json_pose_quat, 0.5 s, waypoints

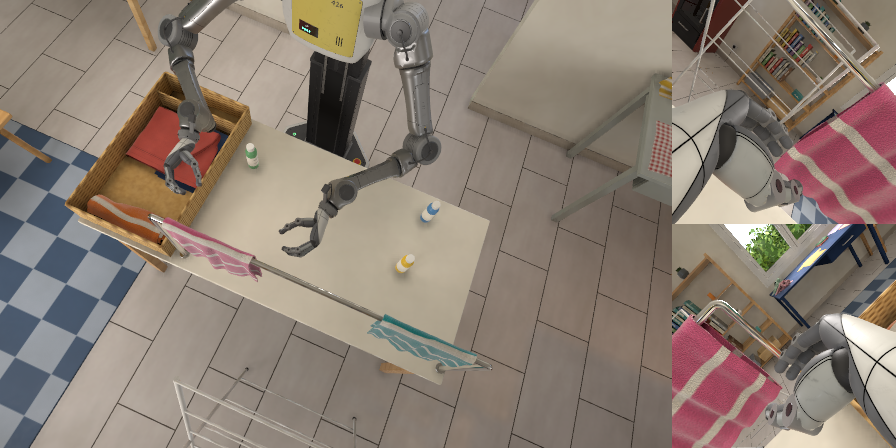R 703 -171 1069, 56 78 -26, 79 -60 -10, 37, tips 14 24 134, 25 78 135, 7 78 135, -11 78 131. L 726 165 1054, 57 -78 -24, -79 -61 10, 38, tips 14 -24 134, 25 -78 135, 7 -77 135, -11 -78 131. Base. Camera 1051 350 2218, -35 -5 -93, -41 91 10
{"right": {"position": [0.703, -0.171, 1.069], "rotation": [0.304, -0.725, -0.325, -0.526], "gripper": 0.037, "thumb": [0.014, 0.024, 0.134], "index": [0.025, 0.078, 0.135], "middle": [0.007, 0.078, 0.135], "ring": [-0.011, 0.078, 0.131]}, "left": {"position": [0.726, 0.165, 1.054], "rotation": [0.307, 0.720, -0.321, 0.534], "gripper": 0.038, "thumb": [0.014, -0.024, 0.134], "index": [0.025, -0.078, 0.135], "middle": [0.007, -0.077, 0.135], "ring": [-0.011, -0.078, 0.131]}, "base": [0.000, 0.000, 0.000]}

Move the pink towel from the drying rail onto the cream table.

{"right": {"position": [0.741, -0.157, 1.019], "rotation": [0.251, -0.685, -0.401, -0.553], "middle": [0.006, 0.077, 0.135]}, "left": {"position": [0.825, 0.159, 0.979], "rotation": [0.258, 0.667, -0.378, 0.588], "gripper": 0.037}}
